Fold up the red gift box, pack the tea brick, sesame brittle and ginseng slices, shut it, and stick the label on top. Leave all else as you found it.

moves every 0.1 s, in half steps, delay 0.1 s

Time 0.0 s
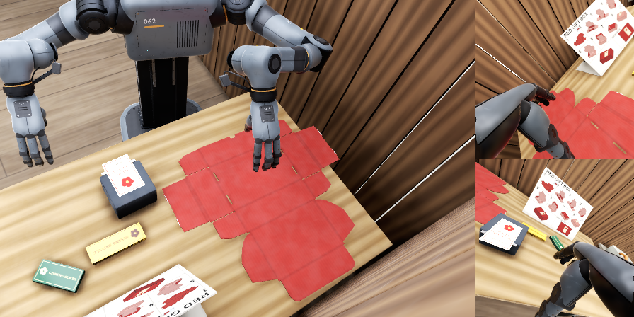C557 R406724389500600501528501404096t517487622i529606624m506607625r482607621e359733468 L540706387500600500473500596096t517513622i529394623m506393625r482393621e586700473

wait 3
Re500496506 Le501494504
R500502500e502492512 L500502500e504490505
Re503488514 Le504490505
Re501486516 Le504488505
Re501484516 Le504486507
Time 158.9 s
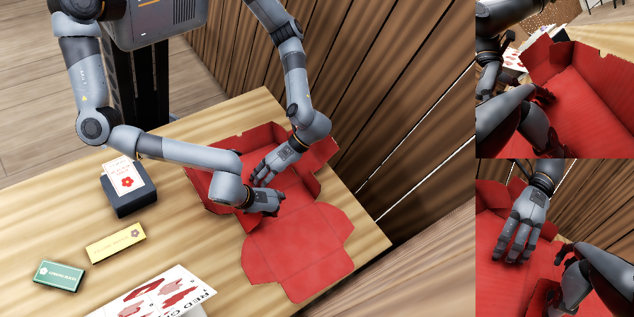C557 R554752366516599502597484516030t517514608i527578609m506544575r487540567e442707392 L562761400498600496579504561096t517513621i529394623m506393624r482393621e569708500

R453502467
R481504481
hold
hold
hold
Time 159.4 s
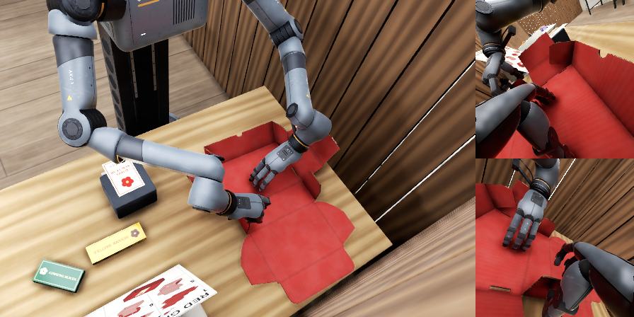C557 R544749360516599503597483516029t517516608i527578609m506544575r487540567e434707390 L562761400498600496579504561096t517513621i529394623m506393624r482393621e569708500

Lt499495501
hold
hold
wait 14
R501512483498492507500t500502500i500499501
R499518471498484511500t500505500i499495501
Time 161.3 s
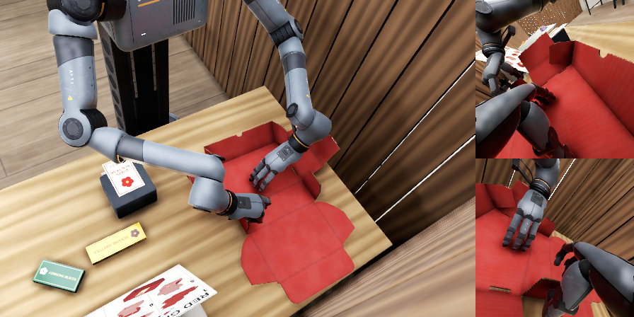C557 R544749360516599503597484516029t517516608i527578609m506544575r487540567e434707390 L562761400498600496579504561096t517513621i529394623m506393624r482393621e569708500

R499518466498480513500
R499516471498480513500t500504500i499495500
R500510481t500503500i499494500
R503508490501496504500i499494500
Rt500502500i499494500
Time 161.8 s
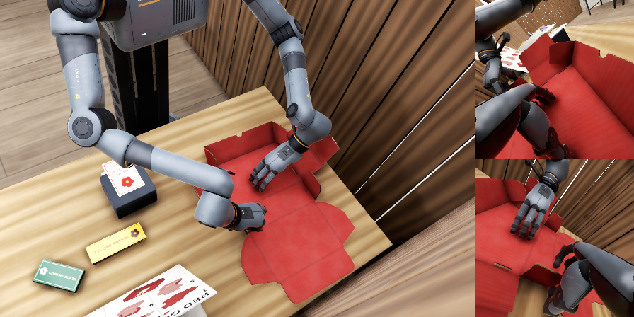C557 R543752354506600502595493530020t517521608i526571609m506544575r487540567e441701387 L562761400498600496579504561096t517513621i529394623m506393624r482393621e569708500

Rt500502500i499494500
R502506495500500500500t500503500i499494500 Lm500507503
Rt500503500i499494500
Rt500504499i499494499
Rt500504499i499494499 Lm500507502
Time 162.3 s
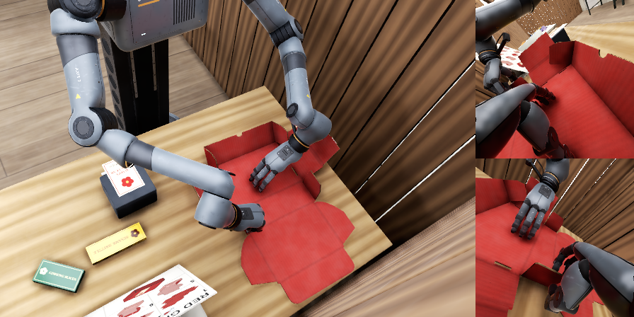C557 R543752354506600502595493531010t517526608i525560610m506544575r487540567e442700387 L562761400498600496579504561096t517513621i529394623m506393625r482393621e569708500

Rt500504500i499494500
Rt500504500i500495500
R505504496t500504500i500495500
Rt500504500
Rt500505500
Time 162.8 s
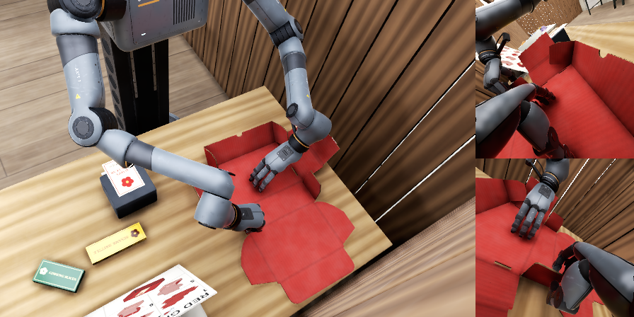C557 R543752354506600502595493531000t517531608i524552609m506544575r487540567e442700387 L562761400498600496579504561096t517513621i529394623m506393624r482393621e569708500

Rt500505500
Rt500501500
Rt501505497i500494496m500500499r500500499
Rt502511494i499488492m500500497r500500497
R503506497t503516491i499485488
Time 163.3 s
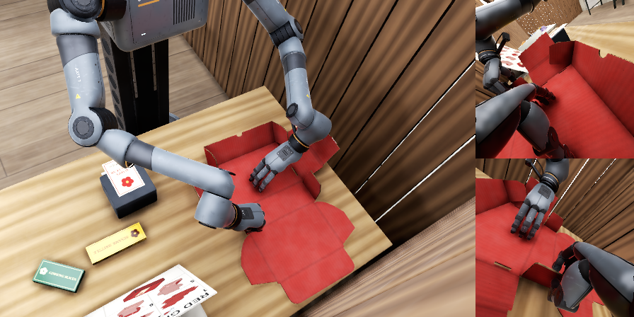C557 R543752354506600502595493531000t517535607i524550609m506544574r487540566e442700387 L562761400498600496579504561096t517513621i529394623m506393624r482393621e569708500

R501500504501498502500i499485489m500500497r500500497
R498494511499494504500i499484488m500500497r500500497
R491488524496488508500m500500497r500500497
R490486537492486509500m500500497r500500497
R485488548489484506500t503515492m500500497r500500497
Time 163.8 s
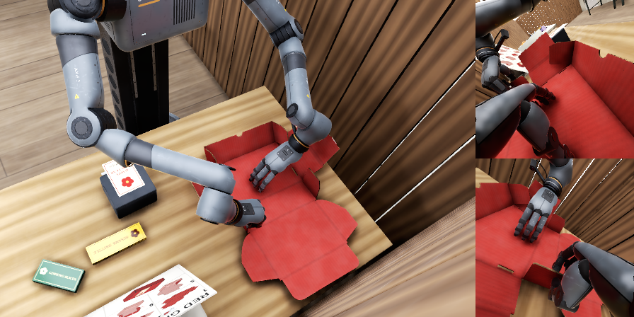C557 R542749358504600500593496536000t517537607i524550609m506544569r487540561e439700386 L562761400498600496579504561096t517513621i529394623m506393624r482393621e570708500

R482494553485484501500e456510500
R478504552485486499500m500500497r500501498
R477512550486488496500
R479522549488492496500
R480528547488496496500t504515493i499483486m500501498r500501499
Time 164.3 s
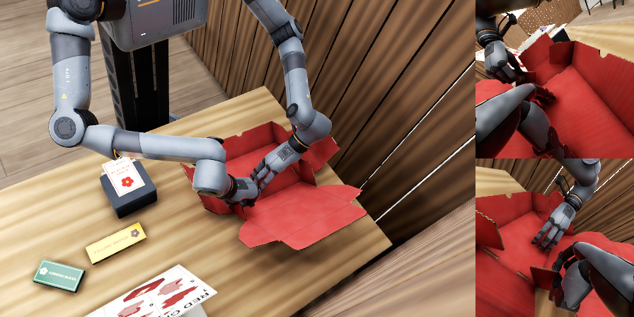C557 R536747368506599487589500545000t516536607i524551610m506544565r487541558e429703387 L562761400498600496579504561096t517513621i529394623m506393624r482393621e570708500

R483534542490498495500 Lm500507503
R486534534490498495500
R494526521
hold
hold
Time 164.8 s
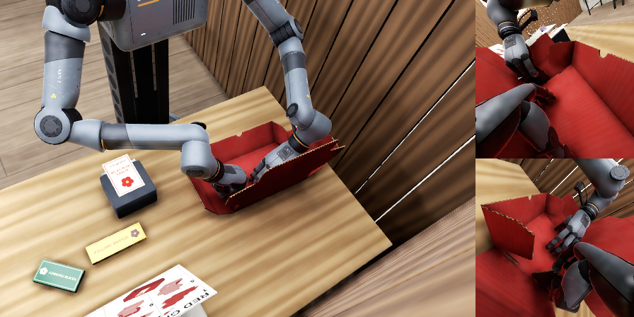C557 R531752377512597477589500546000t516536607i524550610m506545563r487542557e419708392 L562761400498600496579504561096t517513621i529394623m506393625r482393621e569708500

hold
hold
R505518502
R505528502
R504530501 Lm500506502
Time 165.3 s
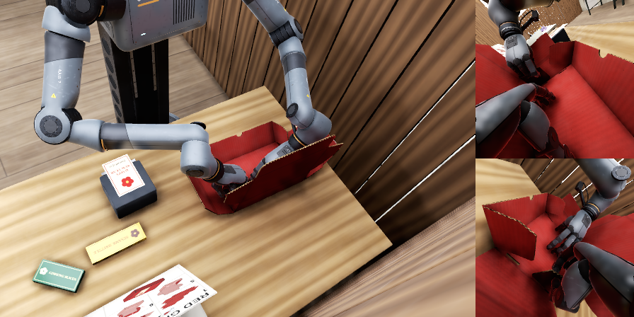C557 R531752378512597477589500546000t516535607i524550609m506545563r487542557e419708392 L562761400498600496579504561096t517513621i529394623m506393625r482393621e569708500

hold
R506518494
L502542506
hold
hold
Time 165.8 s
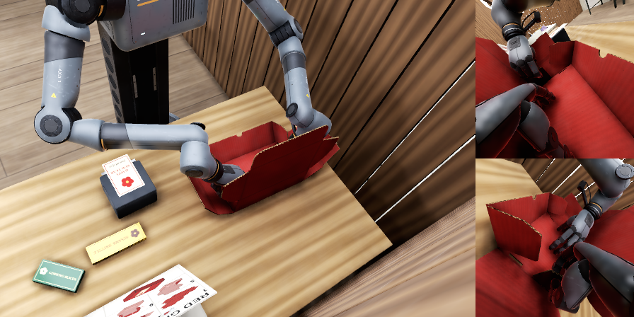C557 R531754378512597477589500546000t517535607i524549608m506545563r487542557e419709393 L562761400498600496579504561096t517513621i529394623m506393625r482393621e569708500

R508518493 Lm500507502
R508522493
R508524491
R506526492t503518492i499486490r500501499
R506528492 Lt500495501
L501542504
hold
R506530492
hold
hold
Lt501495501
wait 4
Lm500507503
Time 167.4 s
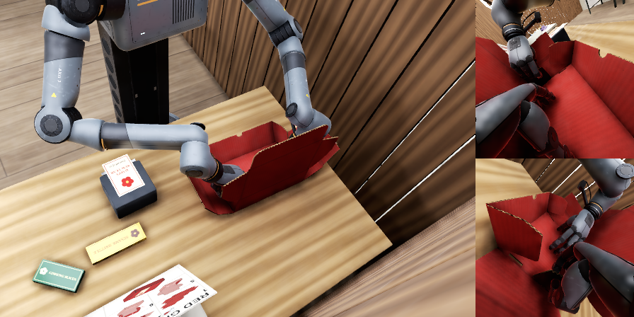C557 R531754378512596477589499546000t517534607i524549608m506545562r486543556e419709393 L562761400498600496579504561096t517513621i529394623m506393624r482393621e569708500

hold
hold
hold
hold
hold
hold
hold
hold
Lm500508502
hold
Lt501495501
hold
hold
hold
hold
hold
Lt502495501
hold
hold
hold
hold
hold
hold
hold
Lt501495501
hold
hold
hold
hold
L502544506
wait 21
Lm500508503
hold
hold
hold
hold
hold
hold
hold
hold
L501498510
L501454515511500501500
L503412509508500497500t500500501m500505501
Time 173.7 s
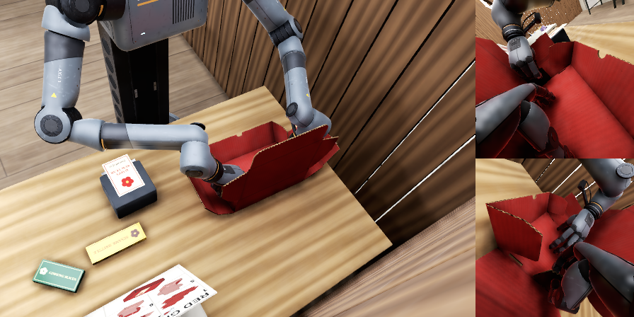C557 R531754378512597477589499546000t516534607i524548607m506545562r486543556e419709393 L561760402498600497579503561096t517510622i529394623m506395626r482393621e570708501

R501528496 L502398512t499504500m500495498
L508412525502500493500m500493498
L517432538499502485500m500494498
L527460554494502477500
L531480566490502470500
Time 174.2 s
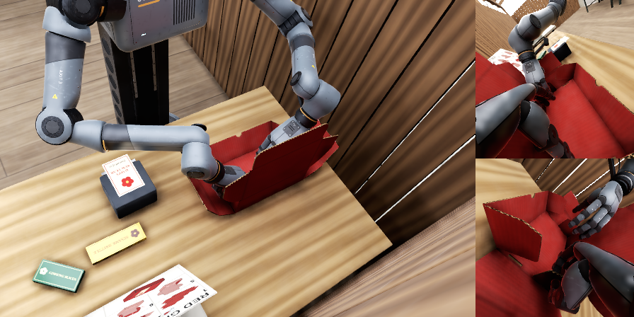C557 R532754378512597477589500546000t516534607i524548607m506546562r486543556e419709393 L563737408505600499580497561096t517513622i529394623m506394625r482393621e576701507

L533490571486504467500
L535494572486506467500
L535494572488504466500
L533494571488504466500
L532494569488504466500
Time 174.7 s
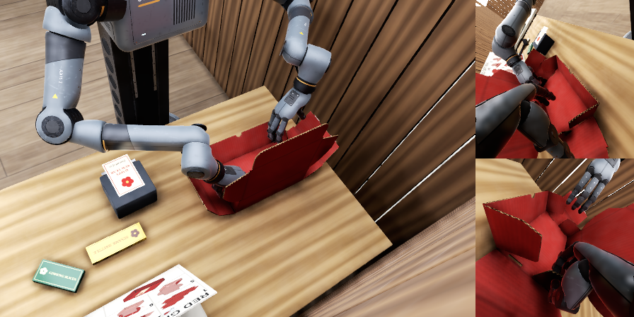C557 R532754378512597477589500546000t516534607i524548607m506546562r486543556e419709393 L572732428534593487578480560096t517513622i529394623m506393625r482393621e576693533

L533496565489504468500
L522498539494502481500
hold
L505504496502500499500
L504506494502500499500
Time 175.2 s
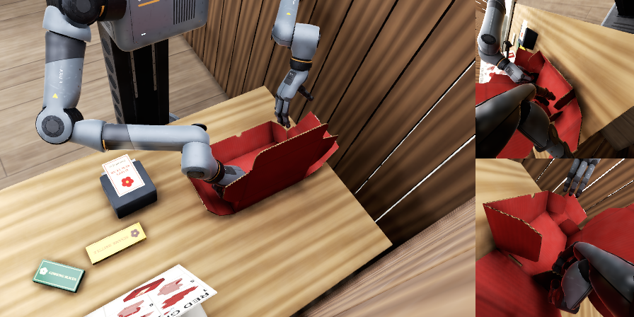C557 R532754378512597477589500546000t516534607i524548607m506546562r486543556e419709393 L578729441553582478573469560096t517513622i529394623m506393625r482393621e570686551

hold
hold
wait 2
L504504494
L508506493
hold
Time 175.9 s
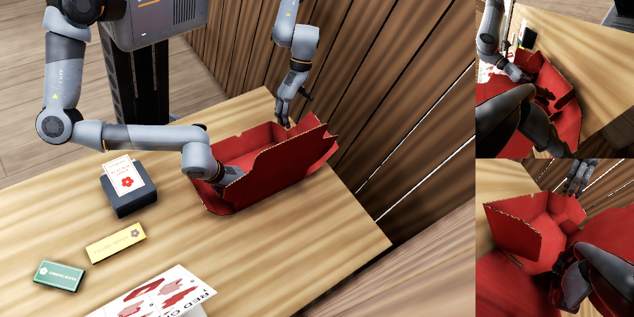C557 R532754378512597477589500546000t516534607i524548607m506546562r486543556e419709393 L579730441553582479573468560096t517513622i529394623m506393625r482393621e570686551

L504506494
L502504495
hold
Li500502501
Lt511493502i500498499m500498500
Lt543468500i502483492m500489498r499494498
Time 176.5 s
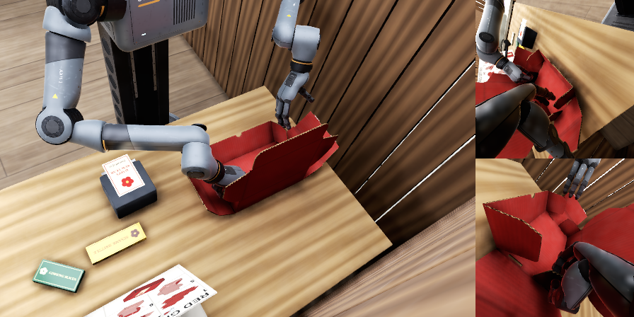C557 R532754378512597477589500546000t516534607i524548607m506546562r486543556e419709393 L579730440553582479573468560096t517513622i529394623m506393625r482393621e570686550

Lt559438484i503474484m500479494r498484493
Lt545416463i503470477m500467486r497471483
Lt501414453i502481484m500469483
Lt480442466m500482488r498481485
Lt483476487i501495495m500490491r499492493
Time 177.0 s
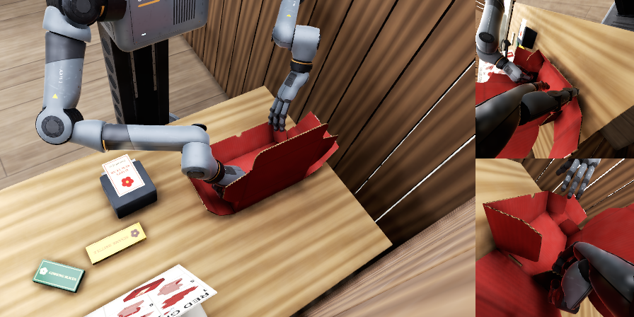C557 R532754378512597477589500546000t516534607i524548607m506546562r486543556e419709393 L579730440553582479573468560038t576413582i533361600m506355609r479364605e570686550

Lt493495498i500503502m500498497
Lt500501501i497523512m500513508r501507505
Lt502503502i495546512m500540515r503528513
Lt503504503i495548502m500549508r505547510
Lt503504503i497535493m500545496r504547498
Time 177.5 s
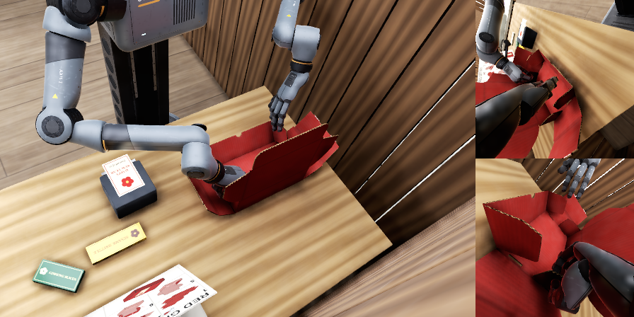C557 R532754378512597477589500546000t516534607i524548607m506546562r486543556e419709393 L579730440553582479573468560000t565402577i529395612m506379618r480378611e570686550

Lm500526493r503531494
hold
Lm500504498r501506498
Lm500502499
L506520492500498500500
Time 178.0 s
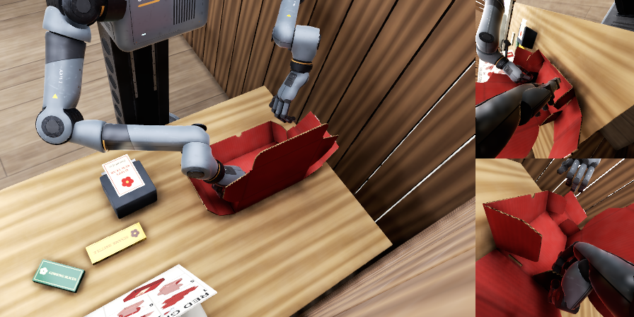C557 R532754378512597477589500546000t516534607i524548607m506546562r486543556e419709393 L579730440553582479573468560000t567405579i527419604m506414611r484420606e570686550

L507540485500494500500
L519546468508494504500
L532542451516498509500
L529530450522500514500
L521520461522498516500
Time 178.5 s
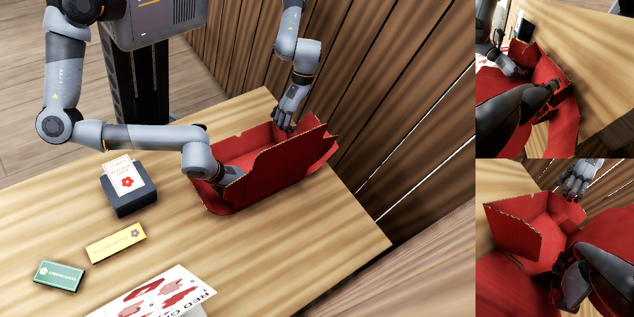C557 R532754378512597477589500546000t516534607i524548607m506546562r486543556e419709393 L583739433550585486573467560000t567405579i527420604m506415611r484421606e575691537

L514516474524498515500i500499501
L516516478526500514500
L515520476526500514500i500498501
L513522477524500515500i500498501
L512522479524500515500
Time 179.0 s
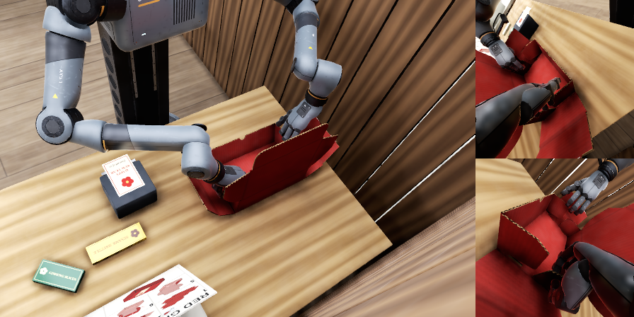C557 R532754378512597477589500546000t516534607i524548607m506546562r486543556e419709393 L586742427538592506577465553000t567405579i527420604m506415611r484421606e580693520

L514522480525500512500i500497501
L510518486518500509500
hold
Li500498501
hold
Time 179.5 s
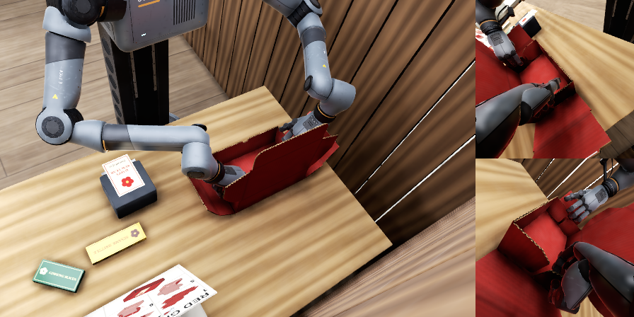C557 R532754378512597477589500546000t516534607i524548607m506546562r486543556e419709393 L587744424530594519580465548000t567405579i527419604m506415611r484421606e581693510

L504510499
L504518499504500499500i500499501
L504528499504500501500
L503532501
L501534504
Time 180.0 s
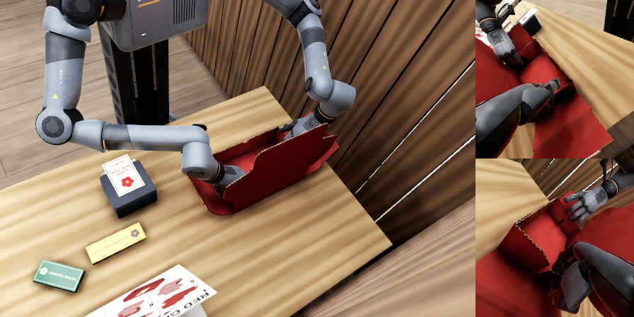C557 R532754378512597477589500546000t516534607i524548607m506546562r486543556e419709393 L588745424529594519580465548000t567405579i527420604m506415611r484422605e581693509

L504534505
L504534507
R501530496 Lr500497502
Li500496502r500496503
Lr500495503
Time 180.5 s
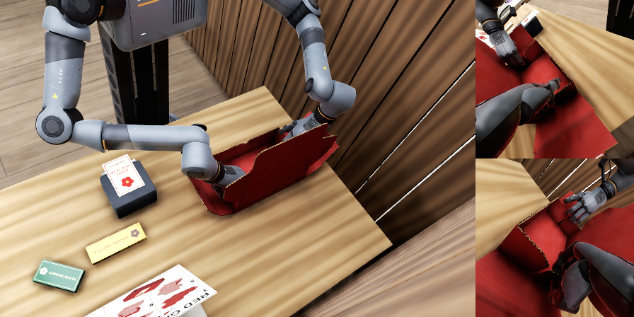C557 R532754378512596477589500546000t516534607i524548607m506546562r486543556e419709393 L587746423528595517581468550000t567405579i527420604m506415611r484424604e580694510

hold
Rt503516493i499489492 Li500496502r500494503
Rt501507498i499495497m500500501
R499528496t500499500i500500501
Ri500501501m500500501 Li500496502r499494503
R499526496t500498500i500502501 Lr499493503
Rt500498500i500503500
Rt501496500i501506500r500500501 L503532508
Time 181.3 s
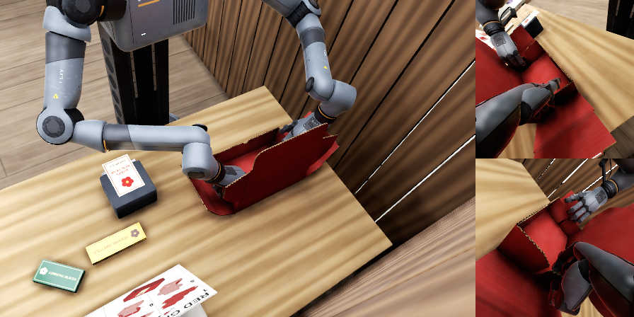C557 R532755378512597477588500547000t516531607i524549608m506546560r486543556e420709393 L588746423528595516581468550000t567405579i527419605m506415611r484422605e580694510

Rt501493499i501515501m500498508r500499505
R496520495t501487501i502519501m500499513r500497506 Lr499493503
R492494501t501487504i502519501m500498515r500498507
R488460508t500489505i501514500m500500518r500499505 L502532506
R487436511503498503500t500494502m500502512r500500504 L503532508
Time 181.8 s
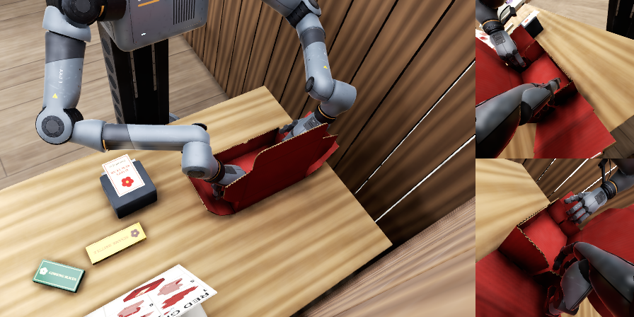C557 R531753378512597477588500547022t517518608i526569609m506543567r487540562e419709392 L588746423528595516581468550000t567405579i527419605m506415611r484422605e580694510

R480420509506498504500t500499498m500501504 L505530509
R465426502513502508500t500502497m500500498 Lr499493503
R450434496523502513500m500499496
R440442491529502516500t500501499
R437448490530504515500
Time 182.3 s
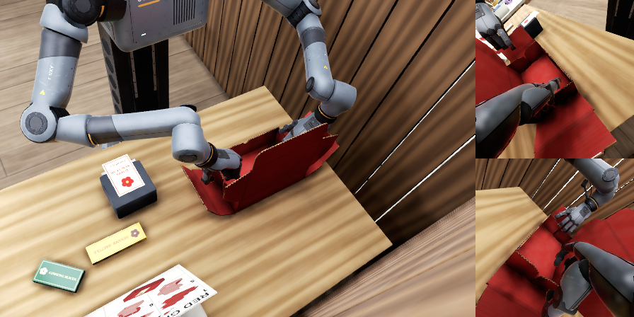C557 R520733381505599489589501546029t517515608i527577609m506544576r487540566e411701387 L588745423528595516581468549000t567405579i527418605m506415611r484421606e580694510

R458466493521502512500 Li500498501
R486486496510500505500
hold
R505504496
hold
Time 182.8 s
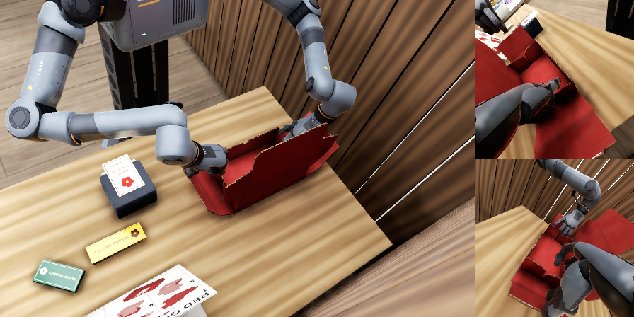C557 R512727380499600501589500545029t517515608i527577609m506544575r487540566e408698386 L588745423528595516581468549000t567405579i527419605m506415611r484421606e580694510

Rt500499502i500503504m500500502r500500501
Rt500494510i501510512m500503518r500499510
Rt500484514i502520515m500523540r500505532 Li500499501
Rt500477511i502521510m500545544r498536551
Rt500480504i501516502m500553530r495562542
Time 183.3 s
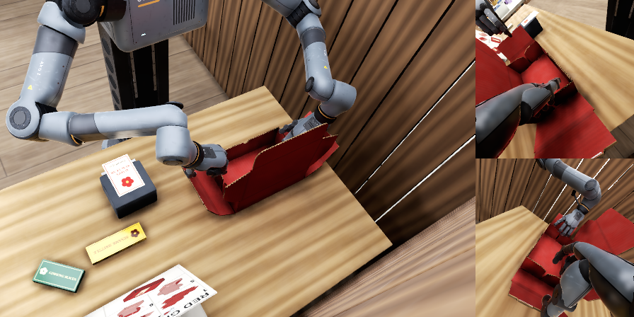C557 R512727380499600501589501545054t517504620i528595624m506554606r487541589e408698386 L588745423528595516581468549000t567405579i527419605m506415611r484421606e580694510

Rm500540510r495560520
Ri500503499m500522500r497532502 Lr500495503
Rt500497500m500510499r499512498
hold
hold
